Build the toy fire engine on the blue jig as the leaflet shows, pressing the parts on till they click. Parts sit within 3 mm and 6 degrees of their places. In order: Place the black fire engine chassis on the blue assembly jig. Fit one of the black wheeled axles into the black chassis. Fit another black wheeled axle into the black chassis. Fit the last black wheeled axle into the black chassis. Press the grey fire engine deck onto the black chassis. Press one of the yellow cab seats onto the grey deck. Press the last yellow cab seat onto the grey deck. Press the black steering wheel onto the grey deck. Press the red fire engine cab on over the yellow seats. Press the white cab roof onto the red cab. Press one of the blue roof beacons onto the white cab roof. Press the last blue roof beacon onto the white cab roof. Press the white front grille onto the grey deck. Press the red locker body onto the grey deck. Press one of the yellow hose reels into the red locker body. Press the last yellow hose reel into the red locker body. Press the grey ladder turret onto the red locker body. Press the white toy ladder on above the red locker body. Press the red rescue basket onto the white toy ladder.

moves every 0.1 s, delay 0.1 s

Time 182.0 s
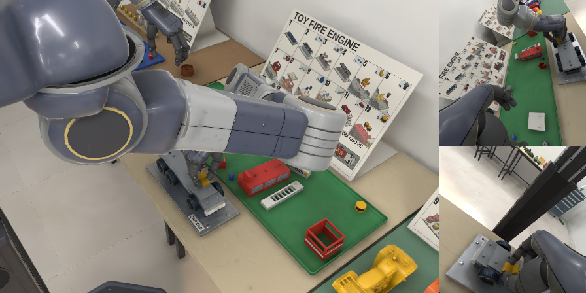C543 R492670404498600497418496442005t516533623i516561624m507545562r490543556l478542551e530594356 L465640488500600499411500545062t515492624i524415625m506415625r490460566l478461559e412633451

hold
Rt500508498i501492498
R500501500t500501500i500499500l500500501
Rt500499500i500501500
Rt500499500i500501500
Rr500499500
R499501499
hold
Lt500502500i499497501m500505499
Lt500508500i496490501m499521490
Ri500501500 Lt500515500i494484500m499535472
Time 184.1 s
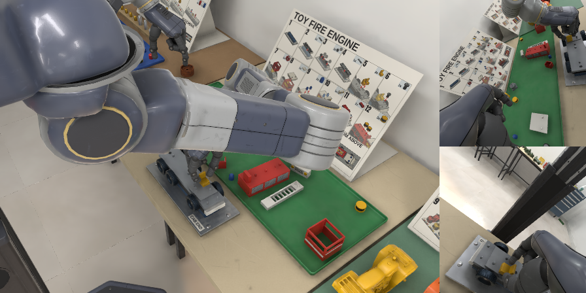C543 R493665404498600497417496444008t516532623i515564625m507545562r490542556l478542551e532592354 L470642488499600499404500529046t515496624i515412625m506456574r490460566l478461559e412634447

R519475487500520499500t499497501i500501500m500499504r500499503l501497503 L527512497501470500500t500486500i500512500
R529482482500529500500m500499508r500499507l501497504 L530514496501467500500t500487500i500511500
R534487478501534500500t499498501i500501500m500500505l501497504e506496441 L532514496501465500500t500489500i500512500
R535488478501536500500i500501500l501500505e501495440 L533514497501464499500t500491500i500506500
R534487478500536500500m499500502r500500502l500501503e495496443 L532514498501464499500t500497500i500506500
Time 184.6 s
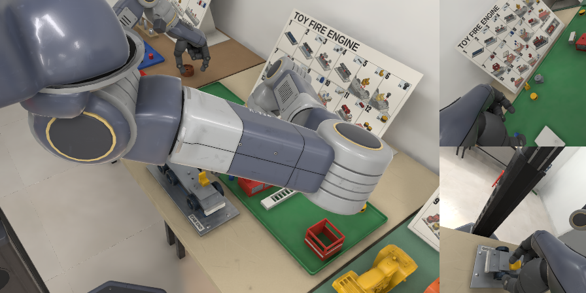C543 R508655395498600499400498495011t515528624i515565625m507544569r490541563l479538557e536587327 L487650487500600499406499467020t515478625i515429626m506457574r490460566l478461559e413638437

R534487479500536499500r500500502l500501503e490496446 L532515498501464500500t500497500
R534488480500536499500m500500502r500500502e487495449 L532515498501464500500t501498499i501505499
R534488479500535499500m500500502e484495453 L532515498501465499500t500499500i500501500
R534487479500535499500m500500502r500499501e481495456 L532514498501465499500t500496499i500505499
R534488479500535499500m500500502e480494461 L532514498501465500500t501489497i501511497m500500497r500500497l501500498
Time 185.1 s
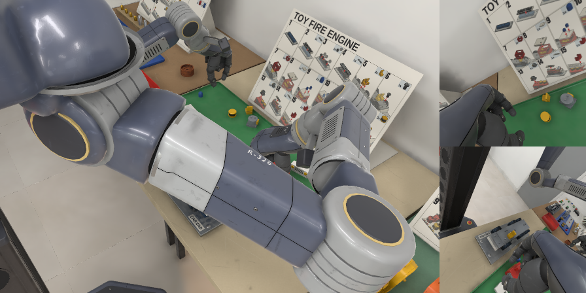C543 R527648383499600500419499559012t515528624i515566625m506543572r490541565l478539560e528584299 L505658486500600499446499416015t515475624i515433625m506457574r490460566l478461559e422636438

R533488479500535499500m500500502e480493466 L531515498501464500500t500499500i500499500m500500499r500500499l501500500
R533487480499535499500e480492469 L531514498500465499500m500500501r500500501
R530488481499533499500e482492475 L528512498500468499500r500500502
R527490484500529500500e485491480 L523511499500472500500r500500501
R521492487500523500500 L516512499500480500500
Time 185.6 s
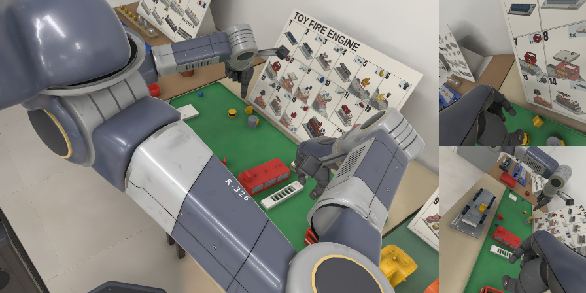C543 R545642373499600500470500596012t515528624i515566625m506543574r490540566l479539560e518580283 L521666485500600500505500400014t515474624i515432625m506457575r490460566l479461559e445624441

R515494491500517499500 L508513500500489499500
R507495495500510499500 L502510500500495499500
R501497498 L499504500
L499500500500500500500
hold
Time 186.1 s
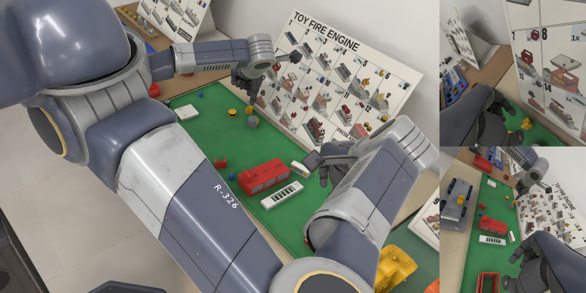C543 R550640370500600500487500599012t515528624i515566625m506543574r490540566l479539560e515578280 L524670485501600500516500401014t515474624i515432625m506457575r490460566l479461559e450620440

hold
L498500500
hold
R498500501
R498500502
hold
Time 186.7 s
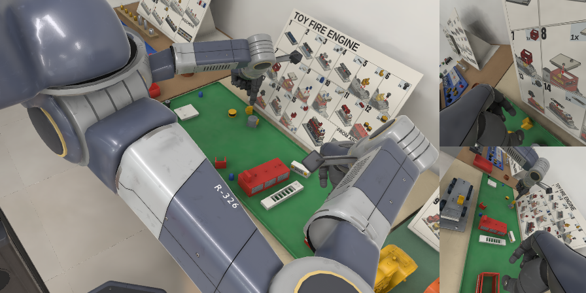C543 R550640370500600500487500599012t515528624i515566625m506543574r490540566l479539560e516579281 L524670485500600500516500401014t515474624i515432625m506457575r490460566l479461559e450620440

hold
L499507501
L500514502501499500500
L500516501
L499515500500500500500t500496500i500504500
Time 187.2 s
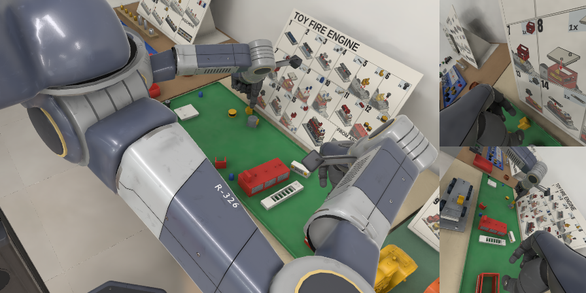C543 R550640370500600500487500599012t515528624i515566625m506543574r490540566l479539560e516579281 L524675485500600501517501401014t515474624i515432625m506457575r490460566l479461559e451620440

L499513500t500495500i500510500
L499509500
L498505500t500496500i500505500
Lt500497500i500502500
Lt500497500i500501500
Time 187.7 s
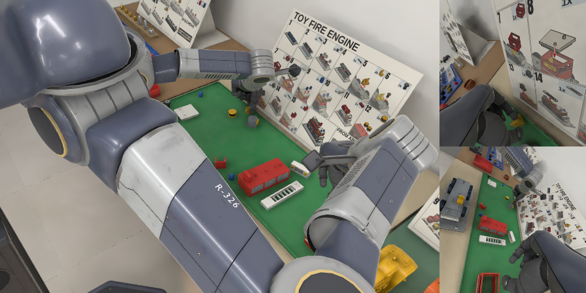C543 R550640370500600500487500599012t515528624i515566625m506543574r490540566l479539560e516578281 L524680485500600500516500401004t515468624i516441626m506457575r490460566l479461559e451619440

Lt500496500i501505500
Lt500496500i501505500
Lt500496500i501505500
Lt500496500i501505500
Lt500499500i500502500
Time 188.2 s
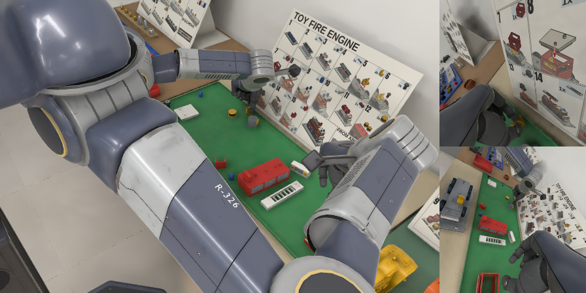C543 R550640370500600500487500599012t515528624i515566625m506543574r490540566l479539560e516578281 L524680485500600500516500401000t515464625i517446626m506457575r490460566l479461559e451619440

Lt501494498i501508497m500500499r500500499l500500499
Lt501487495i502514494m500500497r500500497l500500497
Lt502483493i503517492
Li503515493m500500497r500500497
Lt502483494i503516493m500500497r500500497l501499498
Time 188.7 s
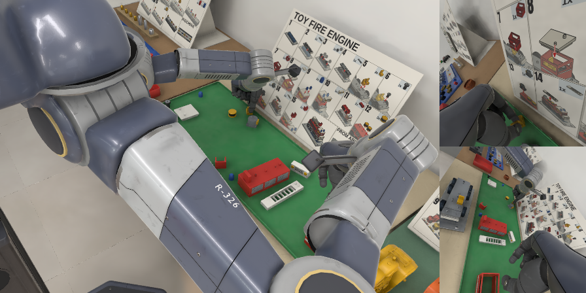C543 R550640370500600500487500599012t515528624i515566625m506543574r490540566l479539560e516579281 L524680485500600500516500401000t515462624i518448625m506456572r490460563l479461557e451619440

Lm500500497l501499498
L499494500m500500497r500500497l501499498
L499485500i499517493m500500497r500500497l500500498
L496478495500505500500
L492476487500513500500t504485495m500500497r500499497l500500498
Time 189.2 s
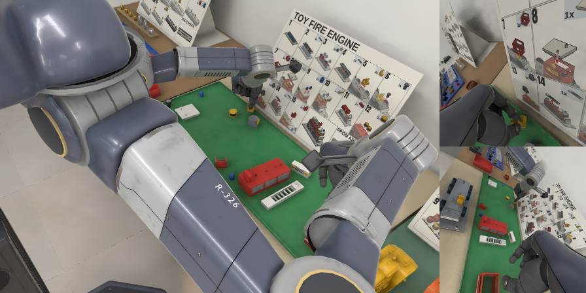C543 R550640370500600500487500599012t515528624i515566625m506543574r490540566l479539560e516579281 L524674484500600500513500401000t513461624i518448626m506456567r490460559l479460554e449621440

L488479478500521500500
L484485470500527500500t506484494m500500497l500499498
L483490466500531500500
L483492466500532500500m500499498r500499499
L483492466500532500500
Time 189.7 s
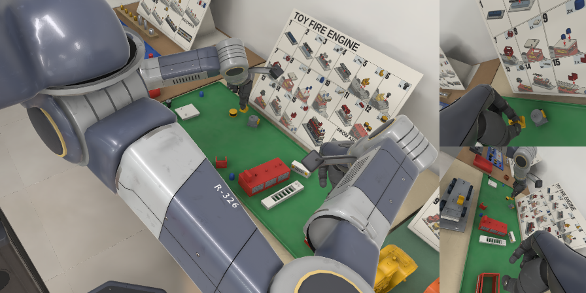C543 R550640370500600500487500599012t515528624i515566625m506543574r490540566l479539560e516579281 L516666468500600501463501407000t515462624i517448626m506456563r490459557l478459551e429634434

L483492466500532500500
L483492466500532500500r499499499
L483492466500532500500
L483492466499532500500
L484492466499532500500
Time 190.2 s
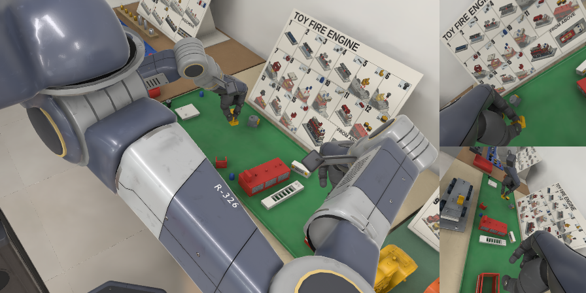C543 R550640370500600500487500599012t515528624i515566625m506543574r490540566l479539560e516579281 L508662449501600500417501445000t515462624i517448626m506455563r490458556l478459551e412639427

L484492466500532500500
L483491466500532500500
L483492466500532501500
L483492466500532501500
L483492467500532500500
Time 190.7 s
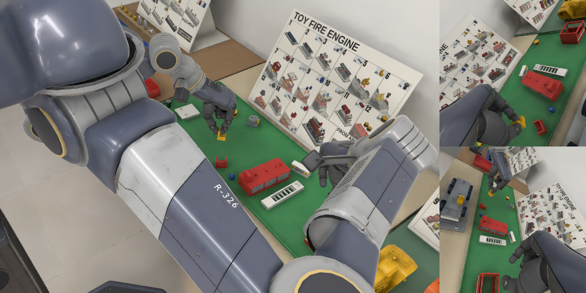C543 R550640370500600500487500599012t515528624i515566625m506543574r490540566l479539560e516579281 L499658430500600500400500502000t515462624i517448626m506455563r490458556l478459551e404640423

L483492467499532500500
L483492466499532501500
L484491466500532500500
L484492466500532500500
L484493467499532501500
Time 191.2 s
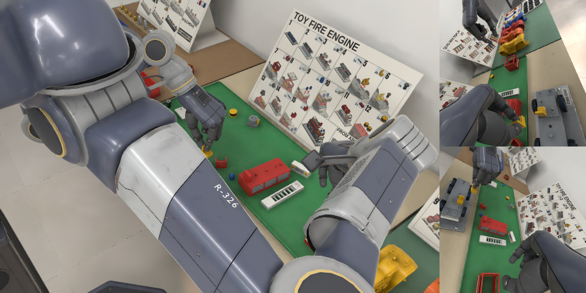C543 R550640370500600500487500599012t515528624i515566625m506543574r490540566l479539560e516579281 L491653411501600500419501559000t515462624i517448626m506455563r490458556l478459551e405640423

L485503472499527501500
L489518480500519500500t506484494i502517493r500499500
L493525488500511500500
L496522495500505500500
L498515499i497518491
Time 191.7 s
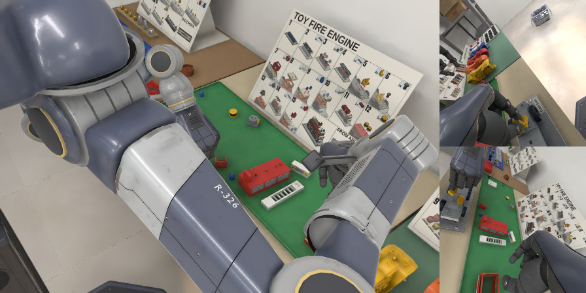C543 R550640370500600500487500599012t515528624i515566625m506543574r490540566l479539560e516579281 L486660402500600500442501582000t517462624i524449626m506455563r490457556l478459551e405640423

hold
L499501501
L499500501t506484494i500517492
hold
L499499501499498500500i502516493
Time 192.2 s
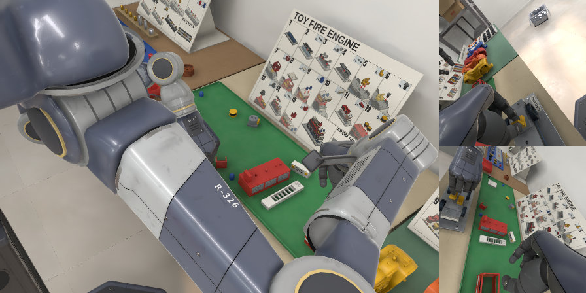C543 R550640370500600500487500599012t515528624i515566625m506543574r490540566l479539560e516579281 L486663402500600500442500582000t517462624i516448625m506455563r490457556l478459551e403640422

L498499501498496499500
L498500501498495499500
L498500501498495499500
L498500500498495498500
L498500500498495498500
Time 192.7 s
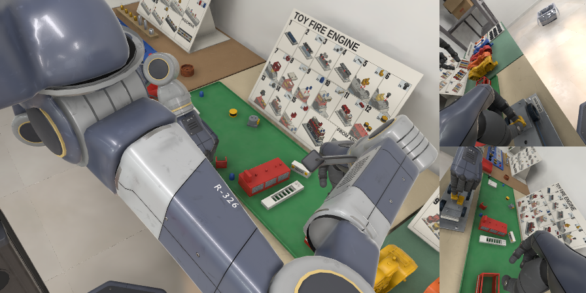C543 R550640370500600500487500599012t515528624i515566625m506543574r490540566l479539560e516579281 L486663402502600496436504577000t518462624i517448625m506455563r490457556l478459551e401640420

L499500501498494498500t502483494
L498500501498494499500
L498500501498495499500
L498500501499495498500
L499500501499494498500
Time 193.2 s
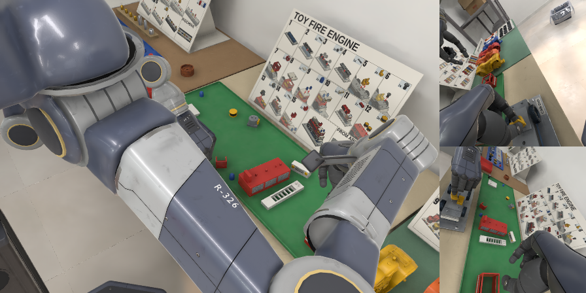C543 R550640370500600500487500599012t515528624i515566625m506543574r490540566l479539560e516579281 L486663402506600493428509569000t518462624i517448625m506455563r490457556l478459551e395639416

L498500501498494498500
hold
L498500500499499499500
hold
L499499500
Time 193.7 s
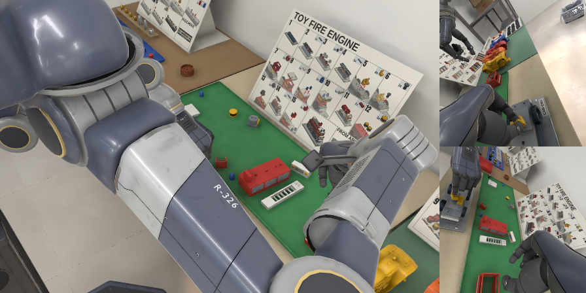C543 R550640370500600500487500599012t515528624i515566625m506543574r490540566l479539560e516579281 L486663402508599491425512565000t518462624i517448625m506455563r490457556l478459551e392639414

Lt501483494
L499499500501501500500
L499500500501504500500
L499500500500506501500
L499500500500506501500
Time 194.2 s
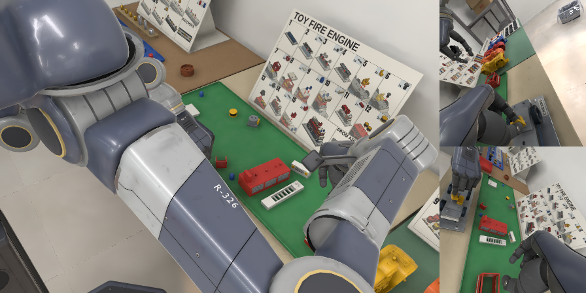C543 R550640370500600500487500599012t515528624i515566625m506543574r490540566l479539560e516579281 L486663402507599492428511568000t517462624i517448625m506455563r490457556l478459551e394639416

L499500500500506500500
L499500500500506500500
L498499500501506501500
L499499500501506501500
L499500500500506501500
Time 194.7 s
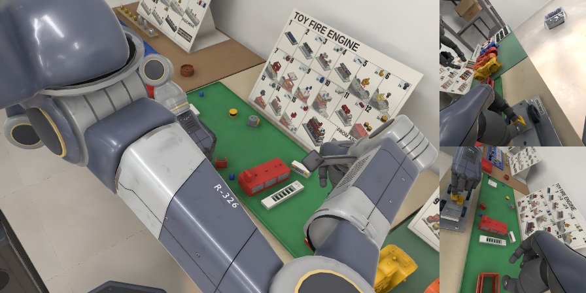C543 R550640370500600500487500599012t515528624i515566625m506543574r490540566l479539560e516579281 L486663402505600492435509576000t517462624i517448626m506455563r490457556l478459551e397640418

L499500500500506500500
L499500500501507500500
L499500500501506500500
L499499500500506500500t501484494
L498499499500506501500
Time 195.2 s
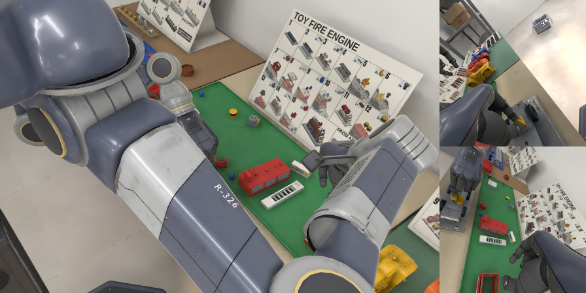C543 R550640370500600500487500599012t515528624i515566625m506543574r490540566l479539560e516579281 L486663402503600492446508583000t517462624i517448625m506455563r490457556l478459551e402640421

L499500500501506501500
L499500500501506500500
L499500500500507500500
L499499500500507500500
L499501500501504500500
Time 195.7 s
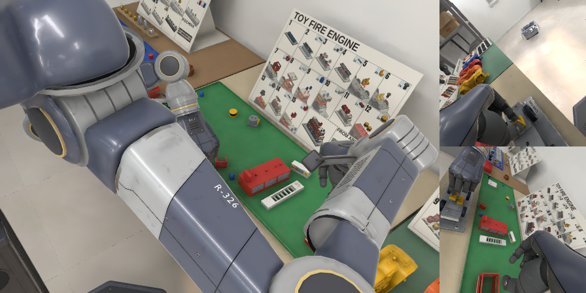C543 R550640370500600500487500599012t515528624i515566625m506543574r490540566l479539560e516579281 L486663402501600493456507590000t516462624i517448625m506455563r490457556l478459551e406640424

L498503500500502500500
L498504500
L499504500500500500500
L499504500
L499504500
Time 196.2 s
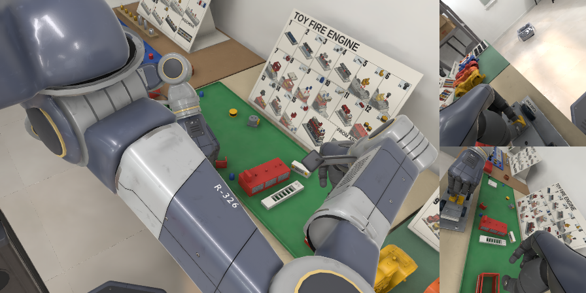C543 R550640370500600500487500599012t515528624i515566625m506543574r490540566l479539560e516579281 L486665402501600493458506590000t516462624i517448625m506455563r490457556l478459551e406640424

L499505500
L499507500
L499500500t500484494
hold
hold
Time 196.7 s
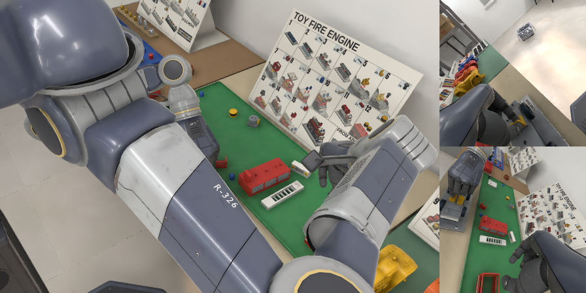C543 R550640370500600500487500599012t515528624i515566625m506543574r490540566l479539560e516579281 L486666402501600494458506590000t516462624i517448625m506455563r490457556l478459551e406640424

hold
hold
hold
Lt501485494i503515494
L499500500t500493498i501507498
Lt500501500i499500500
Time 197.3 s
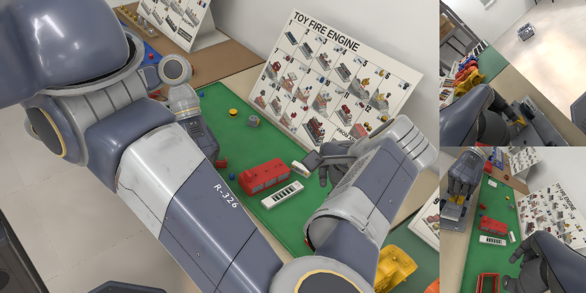C543 R550640370500600500487500599012t515528624i515566625m506543574r490540566l479539560e516579281 L486666402501600493458506590000t517462624i519448626m506455563r490457556l478459551e406640424

Lt499502500i498499500
Lt499503500i499497500
Lt500503500i500496500
Lt500505500i499492499m500500502r500501502l500501502
Lt500502500i499494500m500501507r500500504l501502505
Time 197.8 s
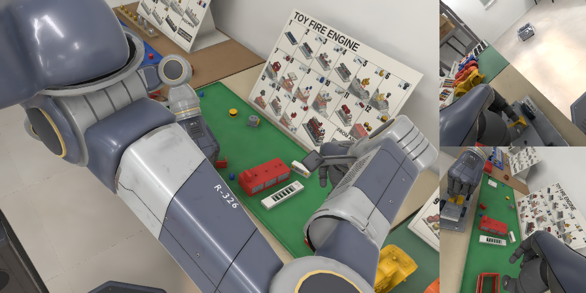C543 R550640370500600500487500599012t515528624i515566625m506543574r490540566l479539560e516579281 L486666401501600493458506590001t516466625i517445626m506455563r490457556l478459551e406640424

L498500501t499501500m500500505r500501504l500501504
L497500502t499499500m500500503r500503504
Lm500502504r500502504l500500502
Lm500502504r500501505
Lm500501504
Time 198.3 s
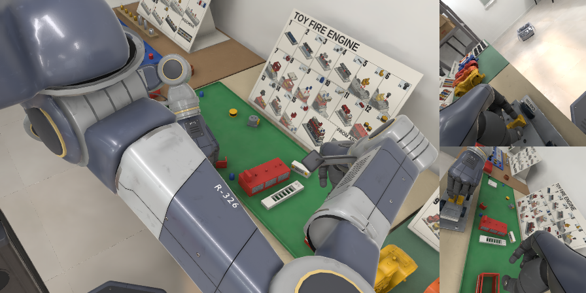C543 R550640370500600500487500599012t515528624i515566625m506543574r490540566l479539560e516579281 L486666402501600493458506590005t515468625i516439626m507456569r490460562l478460556e405640423

Lr500500502l500500502
L499494500m500499502r500500501
L499485500
L499484500l501500501
L499491500
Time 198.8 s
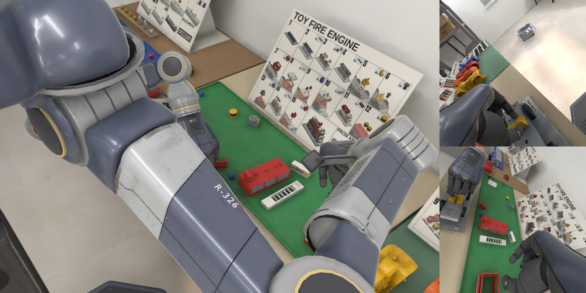C543 R550640370500600500487500599012t515528624i515566625m506543574r490540566l479539560e516579281 L486663402501600494458506590005t515468625i516439626m507457574r490460566l478460558e406640424

hold
L498500500l500501501
hold
Lt500501500i500498500m500500501
Lt500510502i500487502m499499511
Lt500526502i500472502m498485535
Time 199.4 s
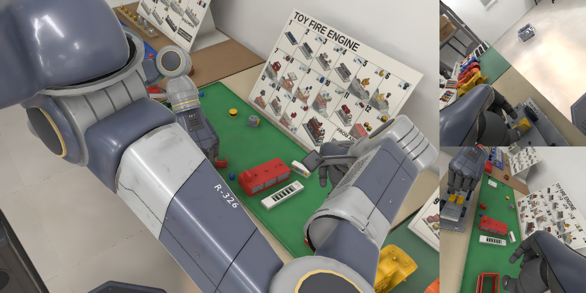C543 R550640370500600500487500599012t515528624i515566625m506543574r490540566l479539560e516579281 L486661402501600494458506590006t515468625i516438626m507457575r490460566l478461560e407640425

Lt500538499i503465499m498458547
Lt500535497i506471497m499446539
Li506481496m502453517
Li505491498m502473503
Li503496499m502488499
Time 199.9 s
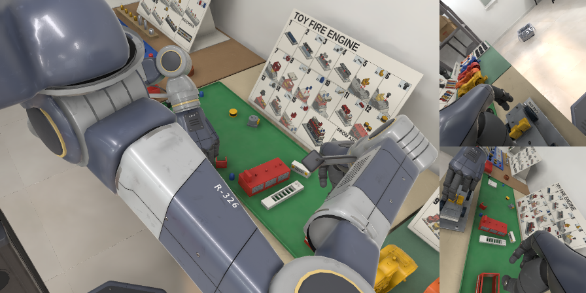C543 R550640370500600500487500599012t515528624i515566625m506543574r490540566l479539560e516579281 L486661402501600493458506590096t515511623i521396625m505402626r490460566l478461560e407640425

hold
L498497504500499500500t500488501i501511501m500509499
L496493511500496500500t500484501i500512501m500512500
L493492523501491500500t500485501i500512500m500512500
L489498537501485500500t500488500i500511500m500513500
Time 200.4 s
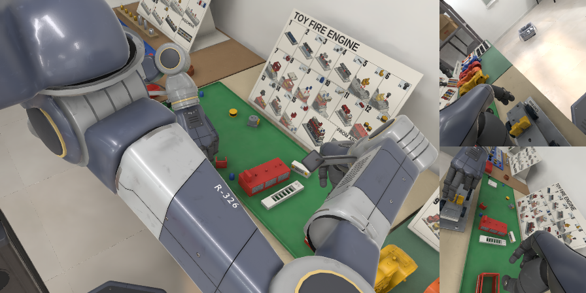C543 R550640370500600500487500599012t515528624i515566625m506543574r490540566l479539560e516579281 L485659405501600494454506588080t515499624i524405625m506404625r490460566l478461560e406640424

L486503548501481500500t500487500i500512500m500512500
L484505555501479501500t500486500i500513500m500512500
L483506557501478501500t500488500i500512500m500512500
L483506558501478501500t500490500i500512500m500512500
L484506559502478501500t500499500i500502500m500502500
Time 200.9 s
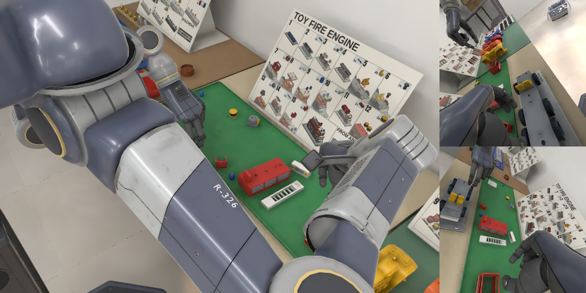C543 R550640370500600500487500599012t515528624i515566625m506543574r490540566l479539560e516579281 L478661430502600495427505568047t515483624i524421625m506421625r490460566l478461560e400640417

L484506558502477501500t500501500i500502500m500502500
L484506558501477501500t500500499i500502500m500501500
L483506558501478501500t501492498i500506499m500506499r500500498l501499498
L483506558501478501500t500499500i500501500m500501500r500500501l501500500
L484505558501477501500t500494499i500502499m500503499r500500499l501500499
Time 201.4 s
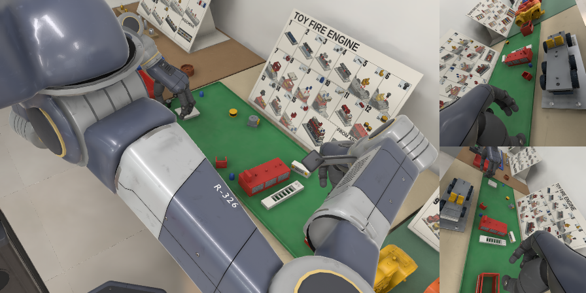C543 R550640370500600500487500599012t515528624i515566625m506543574r490540566l479539560e516579281 L470664462502600498405503531035t515478624i524429625m506428625r490460566l478461559e403640418

L485505555501478501500t500501501i500500501m500501500r500500501l500500501
L487505549501481501500t500497500i500502500
L489506538501486501500t501492498i500505499m500504499r500499498l500499498
L493509523501491501500t500501501i500499500m500500501r500500501l500500501
L496510511501495501500r500500501l500500501
